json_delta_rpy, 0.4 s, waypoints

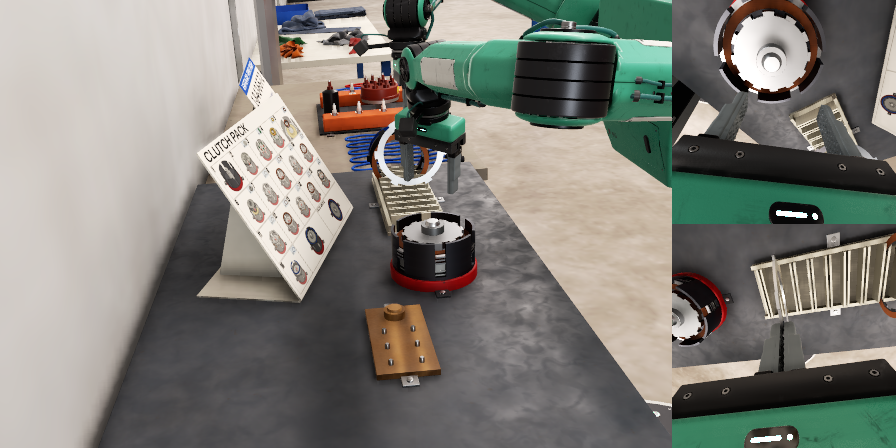R 506 -190 1078, 2 9 -100, -2 -100 -9, 2. L 504 36 1028, -3 -19 -98, 75 -65 10, 77. Camera 699 1196 1450, -2 -92 -39, -100 5 -7

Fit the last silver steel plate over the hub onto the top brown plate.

{"right": {"position": {"x": -7.7, "y": 31.3, "z": 17.8}, "rotation": {"roll": 15.7, "pitch": -4.9, "yaw": -3.0}, "grip": 0.00}, "left": {"position": {"x": -0.5, "y": -36.4, "z": 38.3}, "rotation": {"roll": -16.7, "pitch": 3.0, "yaw": 5.1}}}
